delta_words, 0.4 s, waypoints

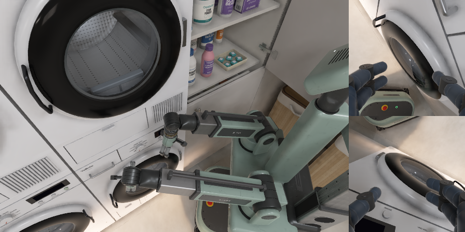R -33 912 547, -7 99 10, -45 5 -89, 66, tips 0 -47 146, 12 36 147, -12 36 147. L -204 945 409, -18 91 37, 2 -38 93, 67, tips 0 47 146, 12 -37 147, -12 -37 147. Camera 959, -1 77 64, 100 1 0

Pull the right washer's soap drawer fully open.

R left 39 up 27 near 30 tipaway 4 cw 7 tipleft 6 close 34t500518500i500481500m500481500 L left 32 up 1 near 2 tipaway 15 ccw 6 tipleft 3 close 33t500484500i500519500m500519500
